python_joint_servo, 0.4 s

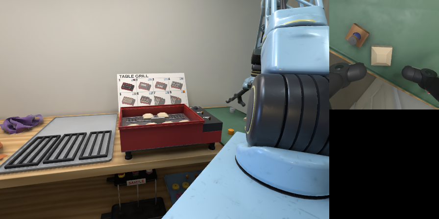R joints 74 39 -3 92 6 48 -72, 251 -703 91, 5 0 -100, 99 -14 5, 52, tips 0 -38 161, 30 122 159, 0 37 163, -30 124 157. Torso joints 456. Base. Camera 66 360 372, 57 -76 -30, -80 -60 0
arm.servo_j([1.292, 0.679, -0.047, 1.608, 0.109, 0.843, -1.257])
arm.gripper.move(0.052)
arm.move_thumb(0.000, -0.038, 0.161)
arm.move_index(0.030, 0.122, 0.159)
arm.move_middle(0.000, 0.037, 0.163)
arm.move_ring(-0.030, 0.124, 0.157)
torso.move(0.456)
base.move(0.000, 0.000, 0.000)

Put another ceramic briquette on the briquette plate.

arm.servo_j([1.293, 0.721, -0.054, 1.598, 0.110, 0.802, -1.247])
arm.move_index(0.030, 0.126, 0.155)
